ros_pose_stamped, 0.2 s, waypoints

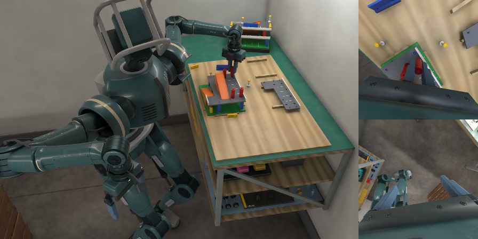R 287 -385 257, 0 0 -100, 0 -100 0, 110. L 162 584 117, -1 0 -100, 100 -8 -1, 17. Base. Camera 757 -775 1071, -43 62 -66, 84 54 -4
right_pose: {position: {x: 0.2873, y: -0.3850, z: 0.2572}, orientation: {x: -1.000, y: 0.000, z: 0.000, w: 0.000}}
right_gripper: {position: 0.1100}
left_pose: {position: {x: 0.1621, y: 0.5835, z: 0.1175}, orientation: {x: -0.735, y: -0.678, z: 0.002, w: 0.003}}
left_gripper: {position: 0.0168}
base: {forward: 0.0000, left: 0.0000, turn_left: 0.000}

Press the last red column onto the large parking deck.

right_pose: {position: {x: 0.2873, y: -0.3849, z: 0.2568}, orientation: {x: -1.000, y: 0.000, z: 0.000, w: 0.000}}
left_pose: {position: {x: 0.1620, y: 0.5836, z: 0.1034}, orientation: {x: -0.732, y: -0.682, z: 0.001, w: 0.001}}
left_gripper: {position: 0.0000}
base: {forward: -0.0003, left: 0.0004, turn_left: 0.000}
